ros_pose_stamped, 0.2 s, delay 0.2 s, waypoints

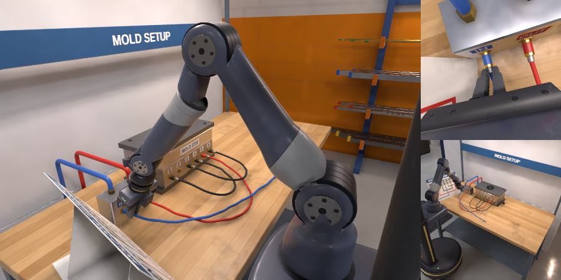R 582 48 58, 41 -1 -91, -2 -100 1, 10. Base. Camera 7 525 588, 48 -79 -39, -86 -51 -3
pose: {position: {x: 0.5819, y: 0.0484, z: 0.0585}, orientation: {x: 0.978, y: -0.009, z: 0.209, w: 0.005}}
gripper: {position: 0.0095}
base: {forward: 0.0000, left: 0.0000, turn_left: 0.000}

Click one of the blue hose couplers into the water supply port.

pose: {position: {x: 0.5810, y: 0.0485, z: 0.0579}, orientation: {x: 0.978, y: -0.010, z: 0.209, w: 0.002}}
gripper: {position: 0.0317}
base: {forward: -0.0004, left: 0.0007, turn_left: 0.000}
